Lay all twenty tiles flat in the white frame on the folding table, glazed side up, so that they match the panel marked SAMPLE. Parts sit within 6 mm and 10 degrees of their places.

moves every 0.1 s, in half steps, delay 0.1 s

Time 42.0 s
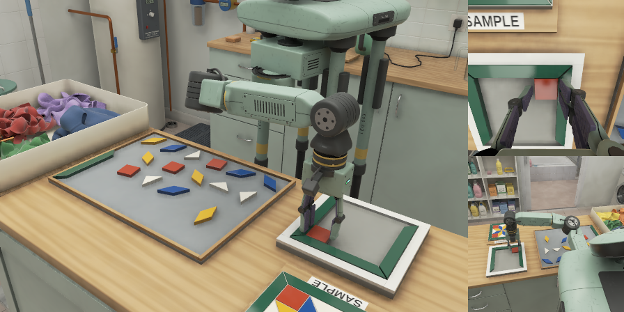C528 R547632428500600500420500560048e485584493

R467480528500498500505
R445482547
R429484564500498500500e432498561
R415486576500496500500
R408492581
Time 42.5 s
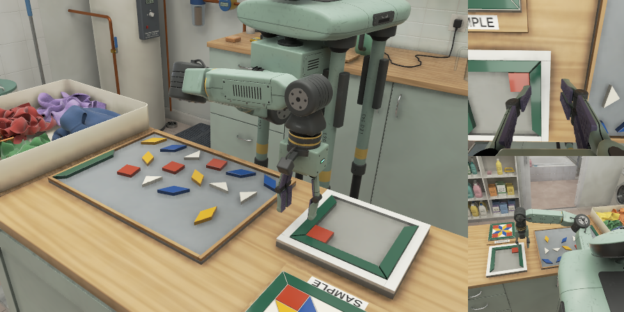C528 R533627440500600499419501559053e474582503

R406496585503498501500
R405498587503496501500
R406498585
R402500586502496499500e443526606
R402500586e452532606
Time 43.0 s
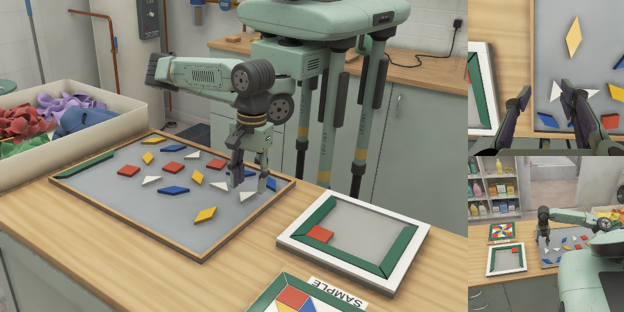C528 R508626462500600499417501556053e455583529

R404502585503496501500e464524612
R402502586e480500626
R406500585503496501500e490500623
R406502585e501498624
R408508584502498499500e508502621
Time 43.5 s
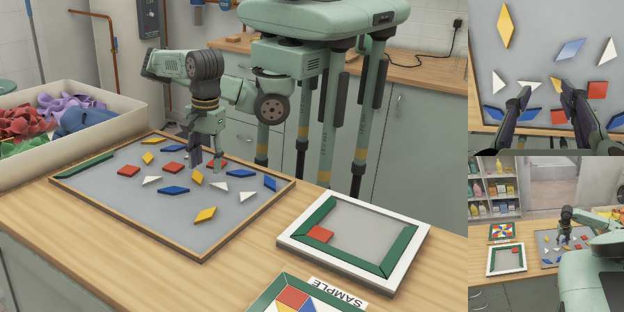C528 R482626485500600499415500553053e446588562

R417512575502498499500e512508601
R430514561e519496584
R447514546503498501500e519494564
R465512533e510504538
R478514520e504508522
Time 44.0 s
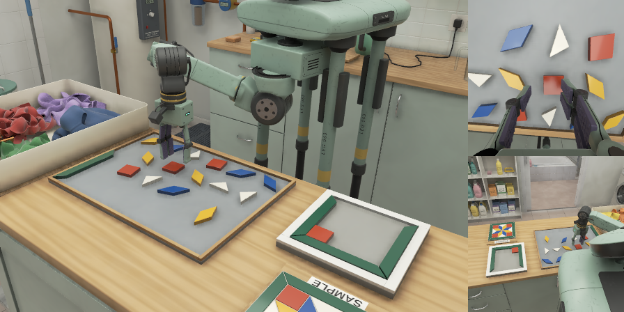C528 R463630502500600500414501552053e449588588

R488512508e501506511
R496506502
hold
hold
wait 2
R501510502
